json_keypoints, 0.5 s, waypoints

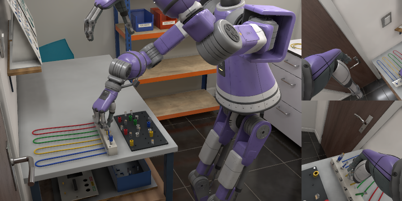R 517 -16 72, 0 1 -100, 86 52 0, 3, tips 15 38 124, 24 57 126, 6 55 125, -10 41 59. L 536 209 497, 0 0 -100, -100 0 0, 96, tips 15 12 123, 21 -106 124, 4 -106 125, -13 -107 122. Base. Camera 765 1156 773, -31 -84 -45, -94 35 -1
{"right": {"points": [516.9, -16.4, 191.6, 507.2, -21.7, 71.5, 527.0, -9.8, 71.6], "thumb": [14.5, 37.7, 123.7], "index": [23.6, 56.8, 125.5], "middle": [5.7, 54.8, 124.8], "ring": [-9.9, 40.5, 58.7]}, "left": {"points": [535.3, 209.4, 616.8, 477.5, 209.1, 496.7, 593.5, 209.0, 496.9], "thumb": [15.1, 12.0, 123.1], "index": [21.1, -105.7, 124.2], "middle": [4.0, -106.2, 125.3], "ring": [-12.5, -106.9, 121.5]}, "base": [0.0, 0.0, 0.000]}

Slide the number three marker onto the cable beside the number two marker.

{"right": {"points": [516.5, -15.9, 161.7, 507.9, -20.2, 41.7, 525.8, -11.1, 41.8], "thumb": [15.6, 48.2, 120.8], "index": [22.6, 50.7, 122.5], "middle": [5.7, 50.9, 123.3], "ring": [-10.0, 42.5, 56.0]}, "left": {"points": [535.9, 209.6, 616.6, 478.0, 209.2, 496.5, 594.0, 209.2, 496.7]}, "base": [-0.1, -0.1, 0.000]}
